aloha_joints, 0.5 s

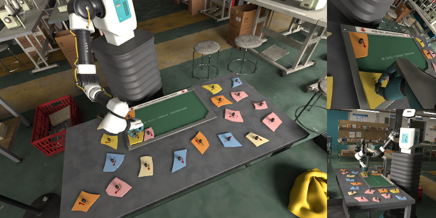R joints 12 31 85 62 -104 -97, 368 -353 41, 0 -8 -100, -19 98 -8, 1, tips 15 36 125, 16 59 126, 6 44 65, -10 42 58, -22 41 53. Torso joints 445. Base. Camera 872 -585 737, -51 47 -72, 76 64 -13
[0.207, 0.536, 1.477, 1.086, -1.819, -1.702, 0.01, 0.015, 0.036, 0.125, 0.016, 0.059, 0.126, 0.006, 0.044, 0.065, -0.010, 0.042, 0.058, -0.022, 0.041, 0.053, 0.445, 0.000, 0.000, 0.000]

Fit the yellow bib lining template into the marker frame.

[0.231, 0.545, 1.386, 1.161, -1.803, -1.762, 0.00, 0.016, 0.044, 0.122, 0.017, 0.050, 0.124, 0.006, 0.044, 0.065, -0.010, 0.042, 0.058, -0.021, 0.040, 0.054, 0.445, 0.000, 0.000, 0.000]
